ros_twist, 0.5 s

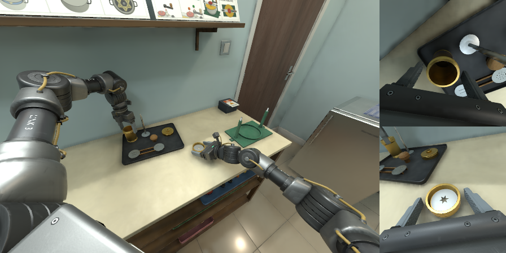R 615 179 17, 32 83 -45, 93 -36 0, 92. L 529 599 84, 0 -1 -100, 5 -100 1, 85. Base. Camera 130 34 554, 73 31 -61, 39 -92 0

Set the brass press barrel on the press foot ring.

right_twist: {linear: {x: 0.000, y: 0.000, z: 0.000}, angular: {x: 0.00, y: 0.00, z: 0.00}}
right_gripper: {position: 0.062}
left_twist: {linear: {x: 0.000, y: 0.000, z: 0.000}, angular: {x: 0.00, y: 0.00, z: 0.00}}
left_gripper: {position: 0.056}
cmd_vel: {linear: {x: 0.000, y: 0.000}, angular: {z: 0.000}}
